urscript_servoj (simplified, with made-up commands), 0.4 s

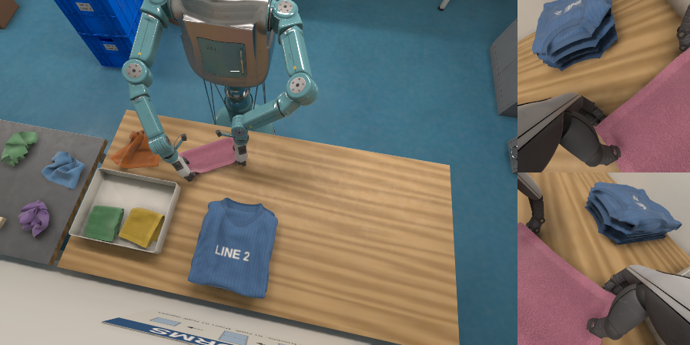R joints 78 12 -100 46 98 -50 0, 569 -78 811, -37 -1 -93, 77 55 -32, 40, tips 15 19 124, 21 74 125, 4 75 126. L joints 91 27 -121 95 66 -57 112, 459 119 811, -33 -29 -90, -78 -45 43, 39, tips 15 -20 124, 21 -74 125, 4 -74 125. Torso joints 326. Base. Camera 980 336 1982, -36 -8 -93, -20 98 -1
right: servoj([1.3689, 0.2072, -1.7464, 0.8029, 1.7166, -0.8660, 0.0066])
right: rq_move(149)
right: set_thumb([0.015, 0.019, 0.124])
right: set_index([0.021, 0.074, 0.125])
right: set_middle([0.004, 0.075, 0.126])
left: servoj([1.5827, 0.4686, -2.1053, 1.6604, 1.1594, -0.9945, 1.9598])
left: rq_move(150)
left: set_thumb([0.015, -0.020, 0.124])
left: set_index([0.021, -0.074, 0.125])
left: set_middle([0.004, -0.074, 0.125])
set_torso([0.326])
set_base([0.000, 0.000, 0.0000])

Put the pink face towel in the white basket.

right: servoj([1.4661, 0.2351, -1.7806, 0.8903, 1.7463, -0.9047, 0.0809])
right: rq_move(148)
right: set_middle([0.004, 0.075, 0.125])
left: servoj([1.6665, 0.5151, -2.0684, 1.7228, 1.2328, -1.0514, 1.8972])
left: rq_move(149)
left: set_thumb([0.015, -0.019, 0.124])
left: set_index([0.021, -0.075, 0.125])
left: set_middle([0.004, -0.075, 0.125])
